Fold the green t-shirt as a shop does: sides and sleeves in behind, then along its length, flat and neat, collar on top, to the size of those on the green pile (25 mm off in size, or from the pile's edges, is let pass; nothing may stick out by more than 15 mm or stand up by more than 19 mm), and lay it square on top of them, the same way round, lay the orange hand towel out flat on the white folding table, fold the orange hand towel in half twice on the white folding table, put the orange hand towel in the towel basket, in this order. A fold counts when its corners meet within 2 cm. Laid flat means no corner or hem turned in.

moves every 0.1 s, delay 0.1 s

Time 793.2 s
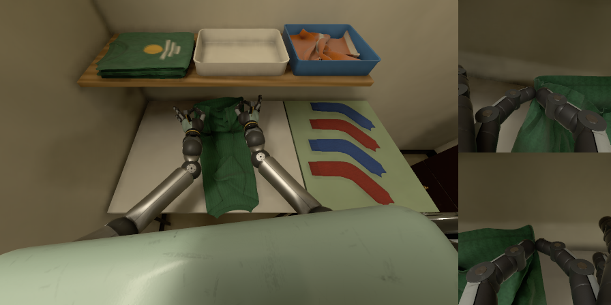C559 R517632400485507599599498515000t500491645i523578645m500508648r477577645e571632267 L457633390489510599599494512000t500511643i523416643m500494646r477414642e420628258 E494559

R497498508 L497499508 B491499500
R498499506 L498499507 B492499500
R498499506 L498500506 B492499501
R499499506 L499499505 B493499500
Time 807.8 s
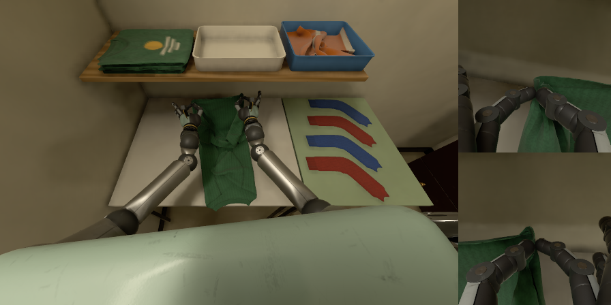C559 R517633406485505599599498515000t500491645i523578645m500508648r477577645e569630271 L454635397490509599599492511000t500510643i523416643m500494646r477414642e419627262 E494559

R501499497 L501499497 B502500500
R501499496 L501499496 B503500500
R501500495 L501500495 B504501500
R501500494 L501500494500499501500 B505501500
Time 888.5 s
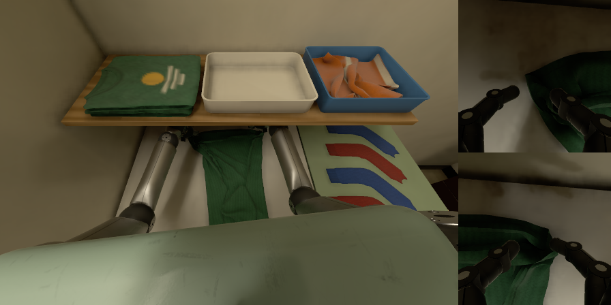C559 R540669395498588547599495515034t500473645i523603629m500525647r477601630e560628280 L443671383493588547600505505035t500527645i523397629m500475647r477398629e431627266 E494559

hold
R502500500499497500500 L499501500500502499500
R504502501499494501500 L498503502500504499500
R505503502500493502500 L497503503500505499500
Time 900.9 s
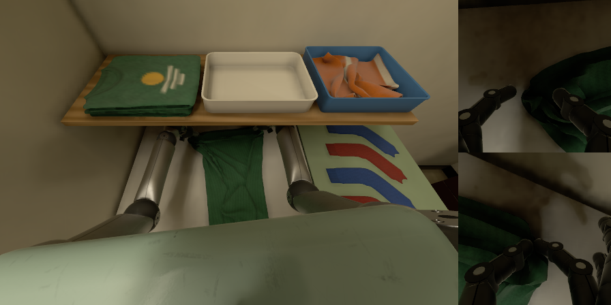C559 R543678400488588545589489545000t500489645i523577645m500506647r477577645e558626284 L444676387501588547599504489042t500530645i523399630m500471647r477397629e434626269 E494559

hold
hold
hold
L498501500500500499500
L496503500500500498500
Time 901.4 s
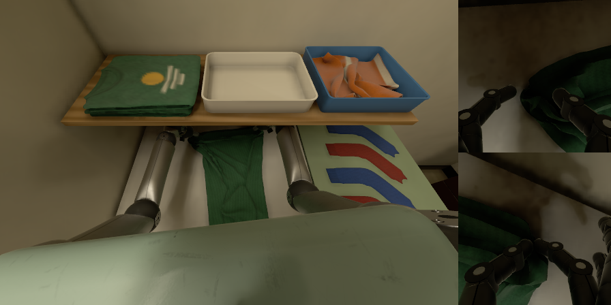C559 R543678400488588545589489545000t500489645i523577645m500506647r477577645e558626284 L444677387502588547599503489041t500530645i523398629m500471647r477397629e435626269 E494559

L496504500500500497500
L496505499500500496500
L496506499500500496500
L498507499500500497500
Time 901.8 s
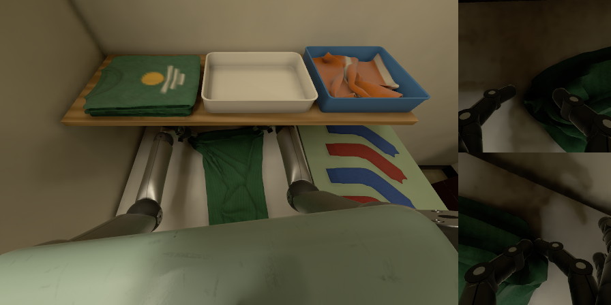C559 R543678400488588545589489545000t500489645i523577645m500506647r477577645e558626284 L442679387507588547599498489041t500530645i523398629m500471647r477397629e436626269 E494559

L499507499
L500507499500500499500
L500507499
L500505499
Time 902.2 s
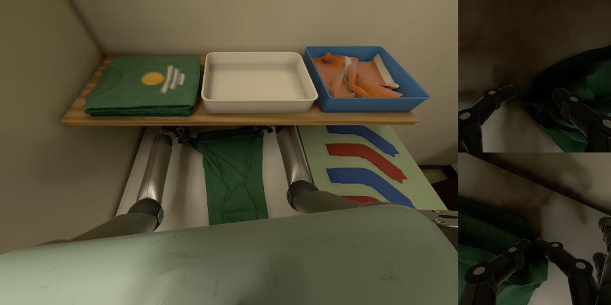C559 R543678400488588545589489545000t500489645i523577645m500506647r477577645e558626284 L442682387508588546599496489041t500530645i523398629m500471647r477397629e437626269 E494559

L500503499
L500501499
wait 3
L500500499
L500501500
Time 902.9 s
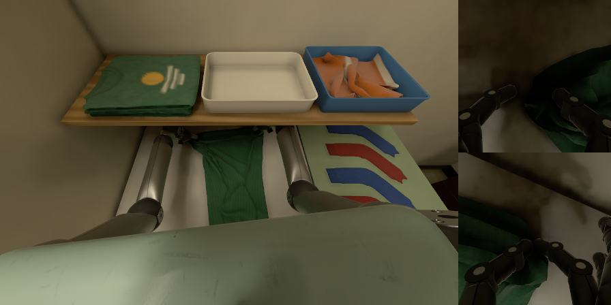C559 R543678400488588545589489545000t500489645i523577645m500506647r477577645e558626284 L442684387508588546599496489041t500530645i523398629m500471647r477397629e437626270 E494559

hold
L500500500
hold
L500500500
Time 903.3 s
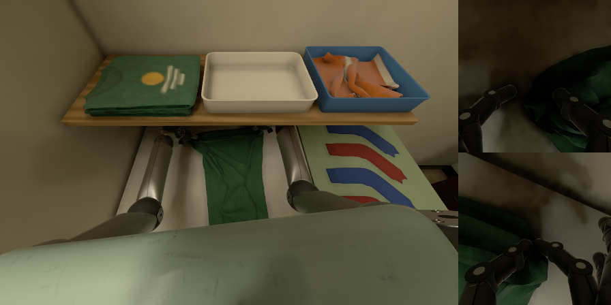C559 R543678400488588545589489545000t500489645i523577645m500506647r477577645e558626284 L442685387508588546599496489041t500530645i523398629m500471647r477397629e437626270 E494559

hold
L500500499m500501499
hold
hold
L500500499
hold
L500501499
Lm500500501
L500501500
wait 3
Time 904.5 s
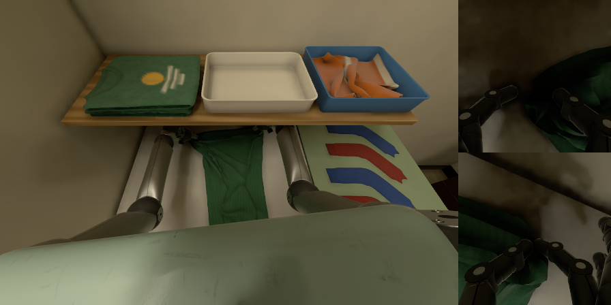C559 R543678400488588545589489545000t500489645i523577645m500506647r477577645e558626284 L442685388508588547599497489040t500530645i523398629m500473646r477397629e436626271 E494559

L501501499t500497500m500502501
L501501498t500496500m500504500
L501501497500500500500t500496500m500504500
L502502497t500496500m500505500
L502501497500500501500t500496500m500504500
L502501497t500496500m500504500
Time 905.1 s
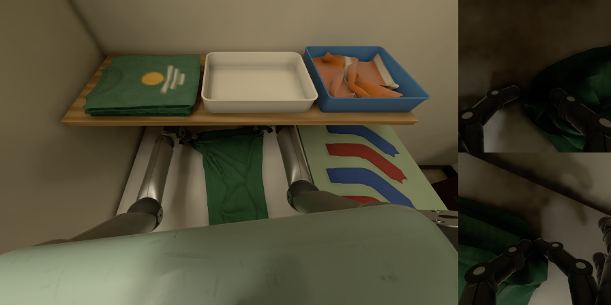C559 R543678400488588545589489545000t500489645i523577645m500506647r477577645e558626284 L443685387507588547599497489033t500526645i523398629m500476646r477397629e436626270 E494559

L502501497500500501500t500496500m500504500
L501501497500500502500t500496500m500504500
L501501497500500503500t500496500m500504500
L500502497500500503500t500496500m500504500
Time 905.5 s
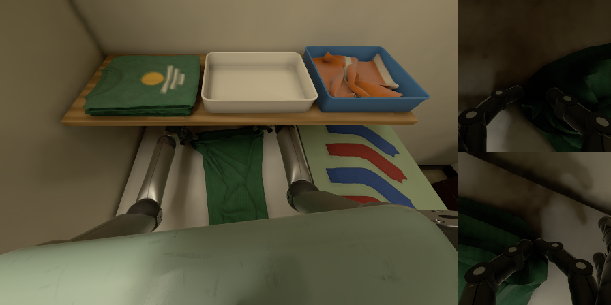C559 R543678400488588545589489545000t500489645i523577645m500506647r477577645e558626284 L443685387505588547599501489023t500521644i523398629m500480646r477397629e436627269 E494559

L500502497500500503500t500496500m500504500
L499503497500500503500t500496500m500504500
L499503498500500503500t500496500m500504500
L499503498500500503500m500504500
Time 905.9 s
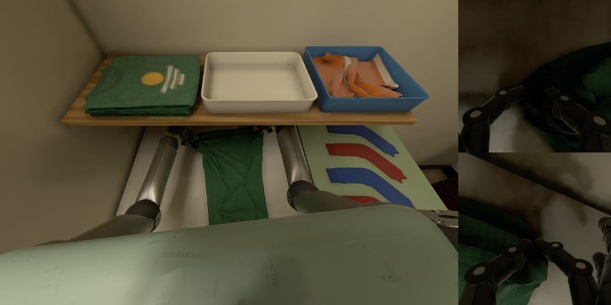C559 R542678400488588545589490545000t500489645i523577645m500506647r477577645e558626285 L444685387502588548599504489017t500519644i523398629m500484646r477397629e435627269 E494559

L499503498500500503500t500496500m500504500
L499503498500500504500m500504500
Lt500496500m500504500
Lm500504500
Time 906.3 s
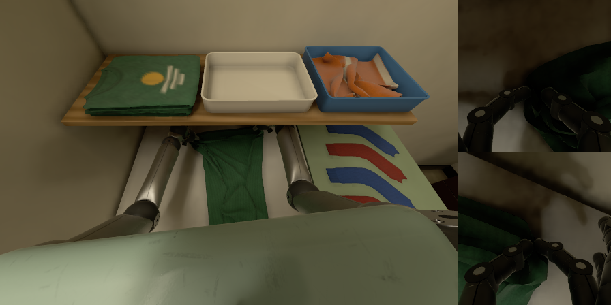C559 R542678400488588545589490545000t500489645i523577645m500506647r477577645e558626285 L444685387498587548599508489009t500516644i523398629m500489646r477397629e433627269 E494559

L497502498t500496500m500504500
Lm500504500
Lt500497500m500505500
Lt500497501m500505500
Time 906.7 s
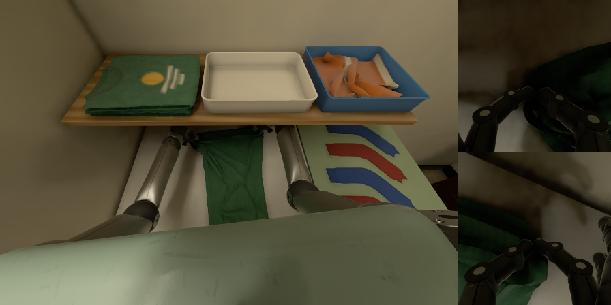C559 R543678400488588545589489545000t500489645i523577645m500506647r477577645e558626284 L444685386498588548599508489002t500513644i523398629m500493647r477397629e433627268 E494559

Lt500497501m500505500
Lt500496501m500505500
Lt500495500
Lt500494500m500505499
Lt500496499
Lt500486494i500502502m500523488r500503502
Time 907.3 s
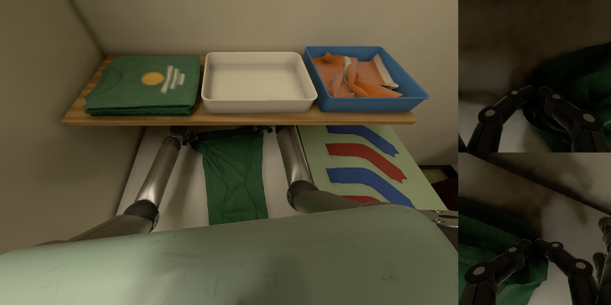C559 R542678400488588545589490545000t500489645i523577645m500506647r477577645e558626285 L444684386498588548599508489000t500511646i523398629m500494649r477397629e433627269 E494559

Lt500475485i500505505m500540472r500506505
Lt500466477i500506505m500549457r500506505
Li500506505m500547458r500506505
Lt500470480i500506505r500506505
Li500506505r500507505
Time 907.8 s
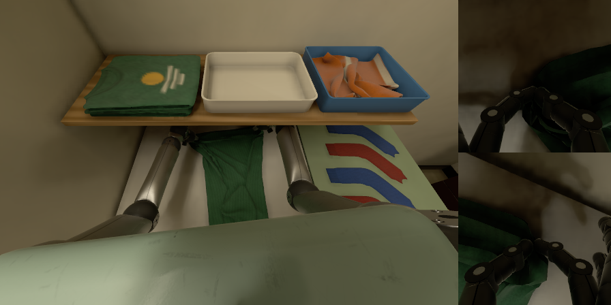C559 R543678400488588545589489545000t500489645i523577645m500506647r477577645e558626284 L444685386498588548599508489000t500507643i523403634m500497647r477403634e433627269 E494559

Li500507505r500507504
Lr500507504
Lr500507504
Li500503502r500507504
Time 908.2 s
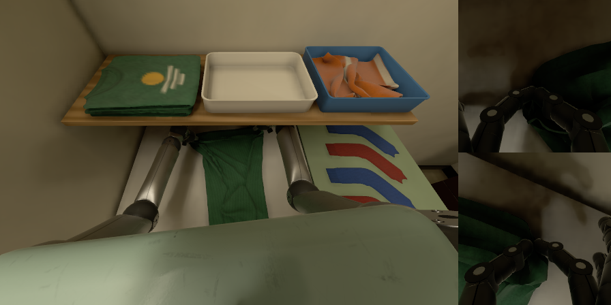C559 R543678400488588545589489545000t500489645i523577645m500506647r477577645e558626284 L444685386498588548599509489000t500507643i523410639m500497648r477412639e433627269 E494559

Li500504502r500507504
R500498499501500500500 L499499499r500507503
R500497500502501501500 L499495499500499501500
R500495501502502501500 L499491499501499501500i500504502
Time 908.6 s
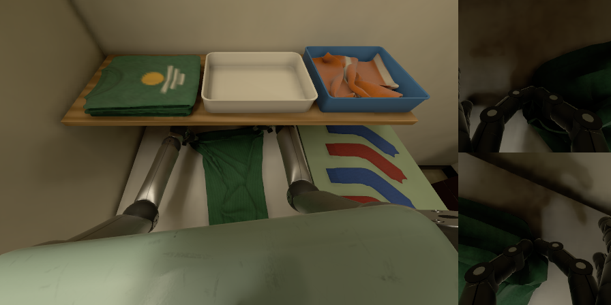C559 R543678400488588546589489545000t500489645i523577645m500506647r477577645e558626284 L444685386498588548599509489000t500507643i523415642m500497648r477419644e433627268 E494559

R500494500502502501500 L499489499t500473483i500505502m500544463r500501501
R501493499503502501500 L499489498501499501500t500478488i500506503m500538472r500503502
R501493499503502501500 L499488498501499501500t500484492i500507503m500531480r500505502
R501491499503501502500 L499487498502499501500t500487494m500527484r500504501
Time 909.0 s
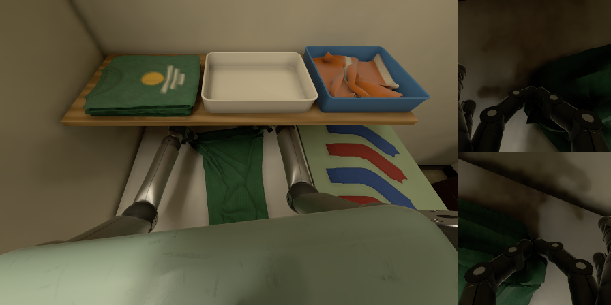C559 R543675401487586550590489541000t500489645i523577645m500506647r477577645e558627282 L444680386495587549599510491000t500507644i523420644m500496648r477423646e432627267 E494559

R501490500504501502500 L499487498503499500500r500501500
R502489499504502501500 L499488497503499500500t500486493i500501500r500497499
R502488498503502501500 L498487496504499500500i500499500
R502489499503502501500 L499487496504499500500
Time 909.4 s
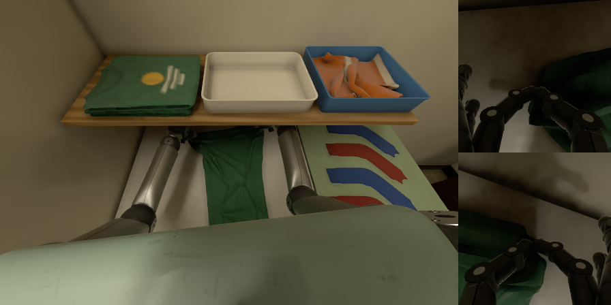C559 R543672401487583554591489539000t500489645i523577645m500506647r477577645e558628280 L443676385495585552599511492000t500507644i523424646m500496648r477426646e431628265 E494559

R501489499504502502500 L500487496504499500500
R501490498504502502500 L500487496505499500500r500499500
R501491498504501501500 L499488496505499500500i500500499
R501492498504501501500 L499489496505499500500
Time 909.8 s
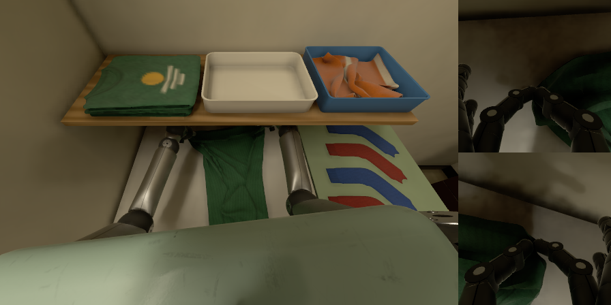C559 R544667401486580558593490536000t500489645i523577645m500506647r477577645e557629277 L443670384494582557599511495000t500507644i523423646m500496648r477423645e430629261 E494559

R501492499504501501500 L500490496505499499500
R500492498503501502500 L501490496504499499500i500499500
R500493498503501502500 L500491497504499500500
R500494498503501501500 L499492497504499500500
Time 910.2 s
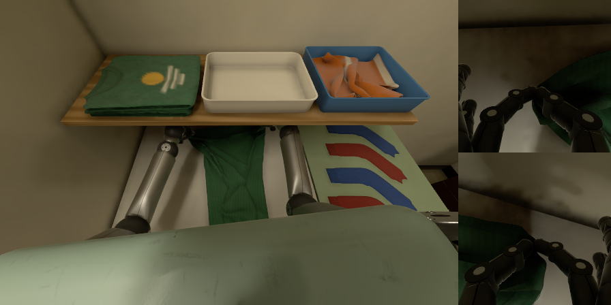C559 R544664400485576563594490534000t500489645i523577645m500506647r477577645e557630274 L443665383493577563599511497000t500507644i523422645m500496648r477422646e427630257 E494559

R501494498503501501500 L499492497504500500500e493500497
R501495498 L500494498503500500500
R500498498501501500500
hold
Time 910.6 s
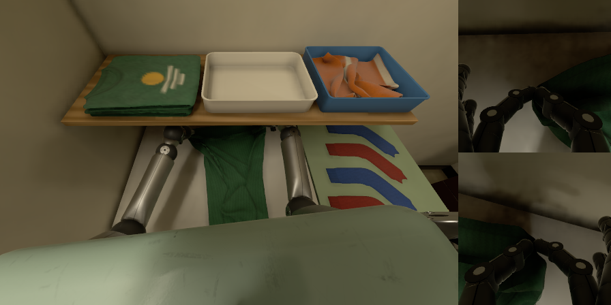C559 R544662400485574566594490533000t500489645i523577645m500506647r477577645e557631273 L443663382493574567599511498000t500507644i523422645m500496648r477422646e425631256 E494559

hold
hold
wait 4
R501499499 L499499499
R502499499
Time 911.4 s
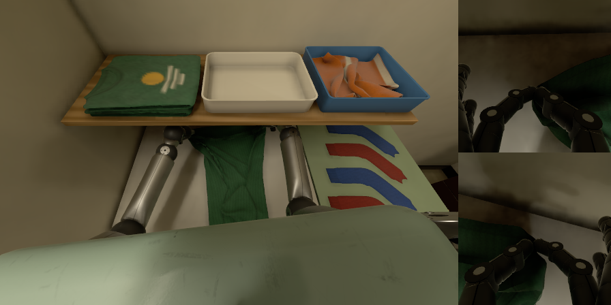C559 R544662400486574566594490532000t500489645i523577645m500506647r477577645e557631272 L443663382493574567599511498000t500507644i523422645m500496648r477422646e425631256 E494559

R503499499 L498498498
R503499500 L498498498
R503499500 L498499498
R503499500e504499503 L498499498
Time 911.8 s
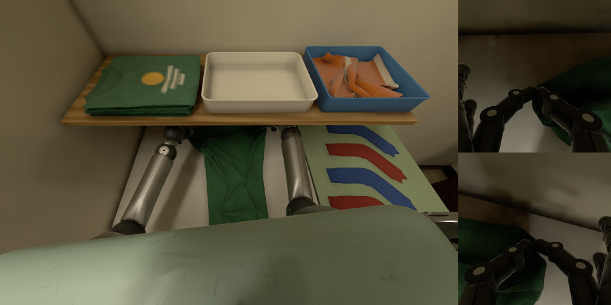C559 R546662400486574566594490532000t500489645i523577645m500506647r477577645e557631273 L442663382493574567599511498000t500507644i523422645m500496648r477422646e425631255 E494559

R504499499e504499503 L497498498
R504499499 L497498499
R502500499500499500500 L498498499
R502500499
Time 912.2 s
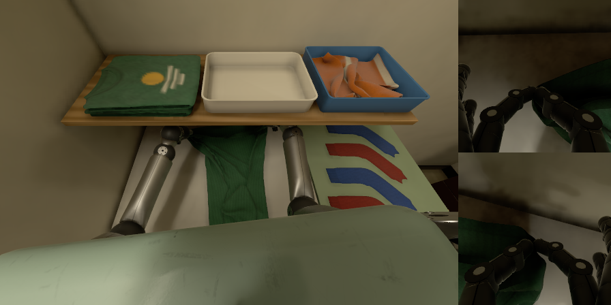C559 R547662400486574566594489532000t500489645i523577645m500506647r477577645e558631273 L441663382493574567599511498000t500507644i523422645m500496648r477422646e425631255 E494559

L499499498
hold
hold
hold
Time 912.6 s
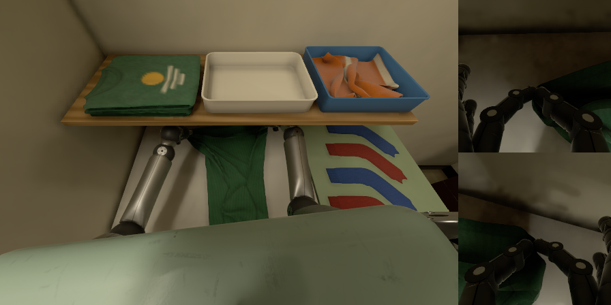C559 R547662400485574566594489533000t500489645i523577645m500506647r477577645e558631273 L440662381493574567599511498000t500507644i523422645m500496648r477422646e425631255 E494559

hold
hold
R499502500499500500500 L501502501499501499500
R497505501498500499500 L502505502498501499500
R497507502497500499500 L502507502498501500500
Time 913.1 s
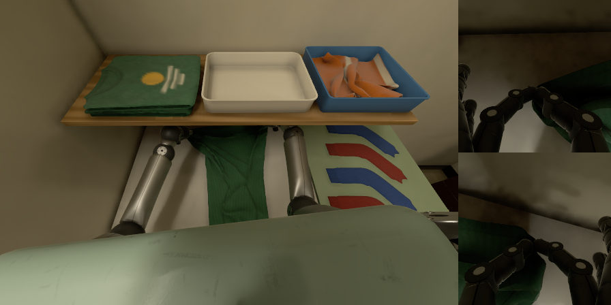C559 R547663400485574565594490533000t500489645i523577645m500506647r477577645e558630274 L440663382494575566599510498000t500507644i523422645m500496648r477422646e426631255 E494559

R497507501497500499500 L502507502497501500500
R497506501497499499500 L502507502497501500500
R497507501497499498500 L502507502497501500500
R497508501496499498500 L501508503496501500500
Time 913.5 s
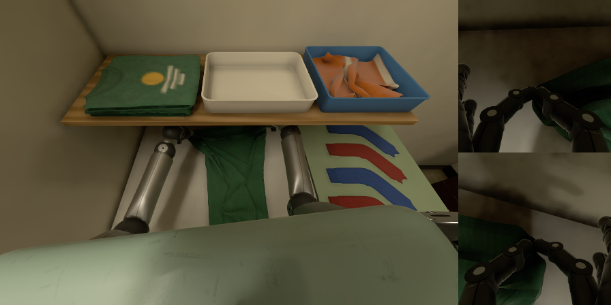C559 R546667401486578561593490534000t500489645i523577645m500506647r477577645e559629277 L441667383495578563599510496000t500507644i523422645m500496648r477422646e428630258 E494559

R497509501496500499500 L501509503496501500500
R497509502496500499500 L502509503496501500500
R497509502496499498500 L502508503496501501500
R497508502496499498500 L501508502496501501500
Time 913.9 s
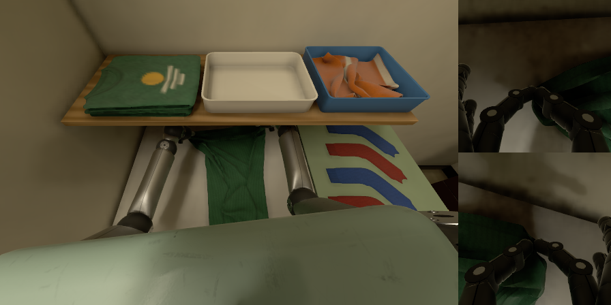C559 R544671402488582556593490535000t500489645i523577645m500506647r477577645e559628280 L442671385496581558599510493000t500507644i523422645m500496648r477422646e430629262 E494559

R497509501496499498500 L501509502496501500500
R497509500496499499500 L501509503496501500500
R498508501496499499500 L502509502496501500500
R498508500497499499500 L501509501496500500500
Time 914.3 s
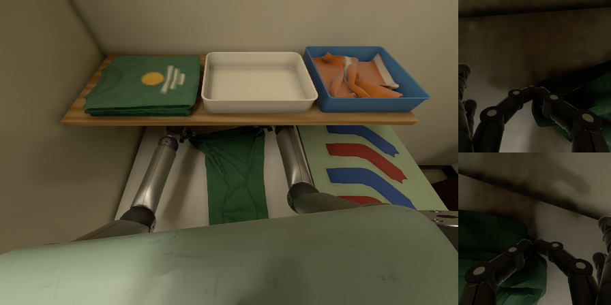C559 R543675403489585552592490537000t500489645i523577645m500506647r477577645e559626283 L443675386496584553599510492000t500507644i523422645m500496648r477422646e432628265 E494559

R498508500498500499500 L500508501
R498508500499500499500 L500507501498500501500
R498507500499500499500 L501507501
R499508499 L501507501499500500500
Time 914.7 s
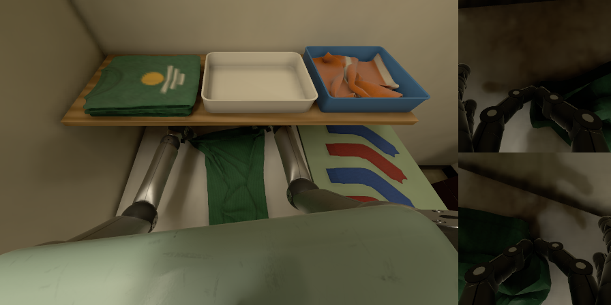C559 R543680404490587548592489538000t500489645i523577645m500506647r477577645e558625286 L443680387495587549599510491000t500507644i523422645m500496648r477422646e433627268 E494559

R499507499499500500500 L500506500
L500503500499500500500
hold
hold
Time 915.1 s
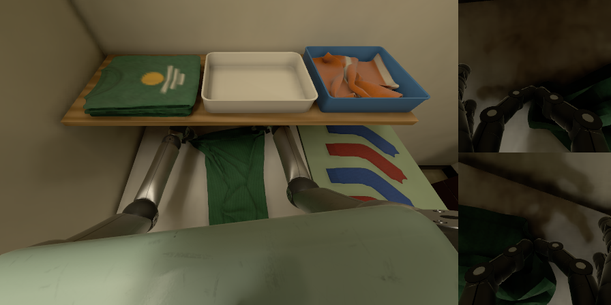C559 R542682403490588547592490538000t500489645i523577645m500506647r477577645e558624287 L443682387496588548599510491000t500507644i523422645m500496648r477422646e433626270 E494559

hold
R502494499500497500500
R505489498501493500500
R507486498502491501500
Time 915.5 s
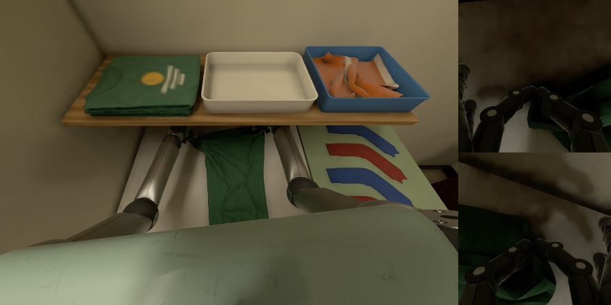C559 R543682403489588547591490540000t500489645i523577645m500506647r477577645e558624287 L443682387496588548599510491000t500507644i523422645m500496648r477422646e433626270 E494559

R507487497501490501500
R506488497501490501500
R505491497501489501500
R505494497501488500500e505494509
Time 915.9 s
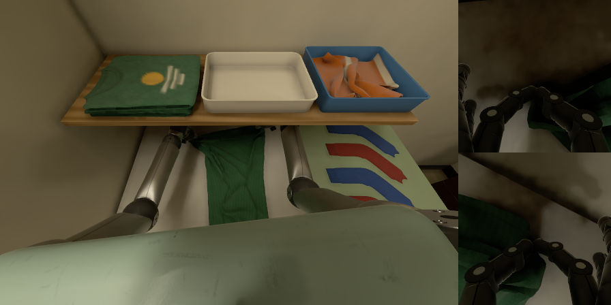C559 R545676403482587547585490552000t500489645i523577645m500506647r477577645e558624287 L443682387496588548599510491000t500507644i523422645m500496648r477422646e433626270 E494559

R505495497500488500500
R505496497500488500500
R503497497500487501500
R502497497500488501500
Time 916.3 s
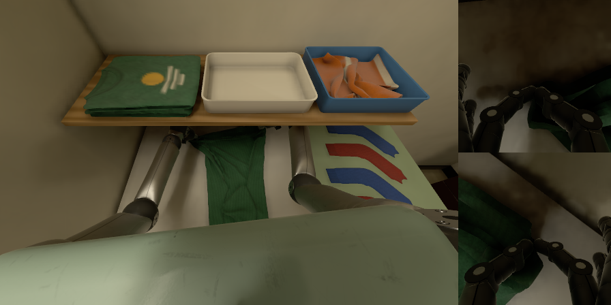C559 R547675402474586543574489567000t500489645i523577645m500506647r477577645e560623289 L443682387496588548599510491000t500507644i523422645m500496648r477422646e433626270 E494559

R502497497500489500500
R502497497500489500500
R502498497500489500500
R502499497500491500500
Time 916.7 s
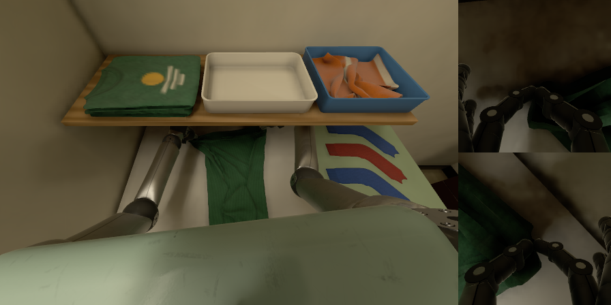C559 R548674401465586537560489580000t500489645i523577645m500505647r477577645e562619295 L443682387496588548599510491000t500507644i523422645m500496648r477422646e433626269 E494559

R501499497499492500500
R500498498499495500500
hold
hold
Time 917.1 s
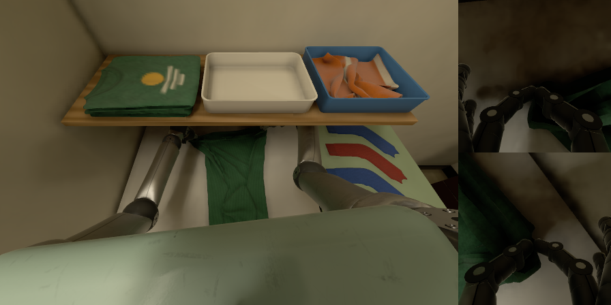C559 R548674400462586533552490585000t500489645i523577645m500505647r477577645e563617297 L443682387496588548599510491000t500507644i523422645m500496648r477422646e433626269 E494559

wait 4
R499498498
hold
hold
R500499499
